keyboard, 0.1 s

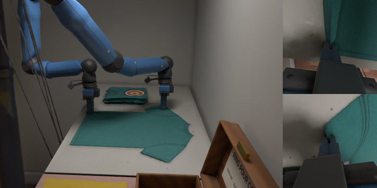R 125 557 1452, 0 100 1, -4 0 -100, 5. L -235 563 1380, 0 100 1, -4 1 -100, 3. Base. Camera 580, 1 32 95, 100 -2 0

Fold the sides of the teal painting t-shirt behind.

R> r10 s4 i1 L> r3 s1 x3
